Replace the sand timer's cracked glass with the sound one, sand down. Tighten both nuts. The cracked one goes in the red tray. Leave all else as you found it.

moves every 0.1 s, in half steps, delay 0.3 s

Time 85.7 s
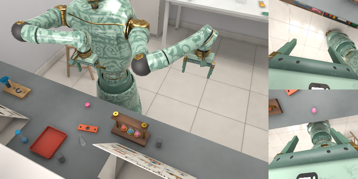C549 R436695453500600500408500538110e366636465 L572681432500600499407500537110e506645413

hold
B501502502
B505507506
R502500501 L502500501 B509513512
B513519518
R502500499 L502502499 B517525523
B520530528
B522532531
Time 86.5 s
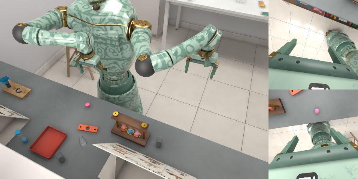C549 R442695447500600500406500535110e371636457 L579681431500600499406500534110e513645409

B523533532
B522534531
B521533530
B520530527
B518526524
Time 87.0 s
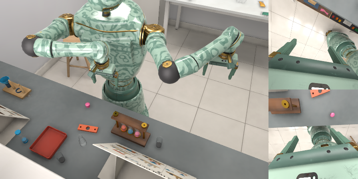C549 R463695429500600501403500525110e393636431 L601681428500600499403500524110e539645399

B514520519
B509513513
B505507507
hold
hold
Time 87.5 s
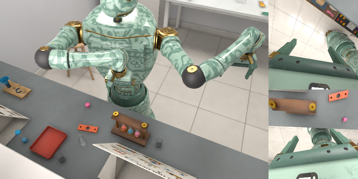C549 R481695418500600501401500517110e409636414 L618681427499600500401499516110e557645394

hold
hold
hold
R499492502e500480506 L499492502e499490502
R499474502e502446517 L499476504e496470507
R499458502498500499500e503426526 L501460504498500499500e494454513
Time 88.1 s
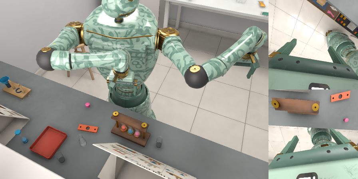C549 R481695417500600501401500517110e410636414 L619681428500600500401500515110e558645394

R499450504e503424528 L501450504e494448515
R499456502e504436524 L499456502e492456512
R501466498e504448518 L499464498e493464511
R499478498e505458514 L499478496502500501500e494476509
R500490500e504474509 Le495490505
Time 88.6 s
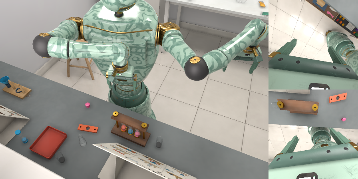C549 R481685418500600500401500516110e411619419 L619671428500600499401500515110e557634397

R500498500
R500502500502500501500
hold
hold
hold
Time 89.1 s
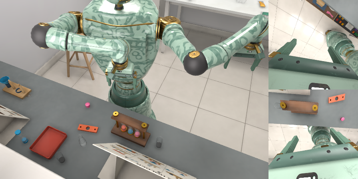C549 R481683417500600501401500516110e411613421 L619669428500600500401500515110e556632398

R501498504501502498500
R504498507503506497500e496498501
R510500515508510494500e496498501
R516500523513514489500e496500501
R521498529518518486500e494502500
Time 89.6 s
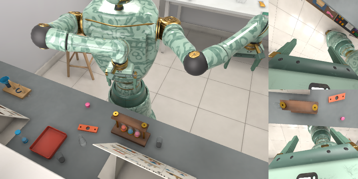C549 R482683418501600502402501518110e411614421 L619669428500600499401500515110e556631398

R525494532521524483500e489502501
R531490538526530480500e489502501
R538486543532536480500e490506499
R544478543539542479500e486510498
R551472543544548477500e485510500
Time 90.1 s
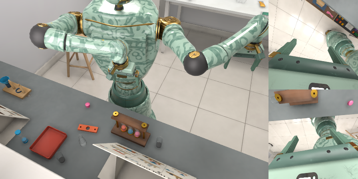C549 R488682426516597517408508538110e409614422 L619669428499600500401500515110e556631398

R554462538548554476500e483508502
R558452530554560477500e479506502
R561440519562568478500e479508501 Le498498499
R563432505568572479500e479510502 Le500500500
R559430487574576481500e477512500
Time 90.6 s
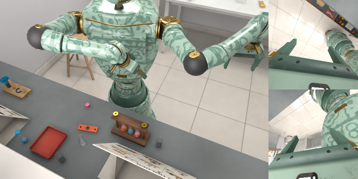C549 R501674436547579539436500577110e406615422 L619669427500600499401500515110e556631398

R555428467579580482500e477512500
R546430446585584484500e475512501
R535436425591586487500e477512502
R522446404596586489500e477514502
R505464389599588488500e477516502
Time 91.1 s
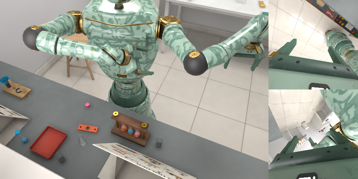C549 R516656431584542534494445584110e401617422 L619669428499600499401500515110e556632398

R487486380601590488500
R469508380600588490500
R450532385602588492500
R433552395599590494500e480510505
R420568412595588495500e478514504
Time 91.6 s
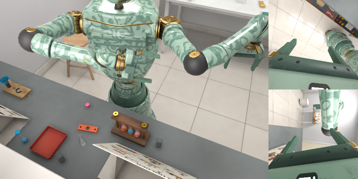C549 R517649402596524486524403497110e395619423 L619669428500600499401500515110e556631398

R409582432592586498500e480512505
R401588454587584501500e482510505
R396594478582582504500e479506507
R396594501577580506500e482508505
R400586518572576509500e488502505
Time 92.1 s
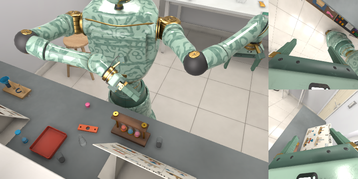C549 R493670380566556449477450416110e390622425 L619669428499600499401500515110e556631398

R403578536567570512500e488504505
R410566548558562514500e486502506
R416556556554558517500e488502505
R426546559549552518500e491502504
R435534557543544518500e495502503
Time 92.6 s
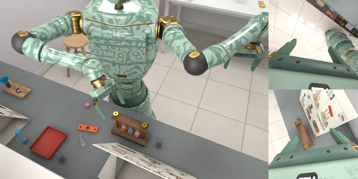C549 R470689386533586461431493428110e385624426 L619669428499600499401500515110e556631398

R444526555536538518500e493504502
R452518553533532517500e493502502
R461514545527526514500e493504502
R467508537522520512500e495500503
R475504531516514511500e498500501
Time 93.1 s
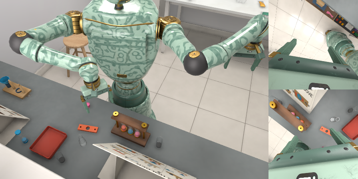C549 R453698402507599489408502461110e383626428 L619669428500600499401500515110e556631398

R484502522511510507500
R492502512507506504500
hold
hold
hold
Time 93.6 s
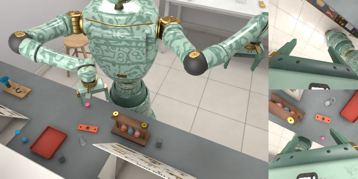C549 R448699407500600500404500471110e382626428 L619669428500600499401500515110e556631398

hold
L502502507505504497500
L506504516510508494500
L511508528517514492500
L517508538525520490500e499530498
L520508547532524488500e495540496
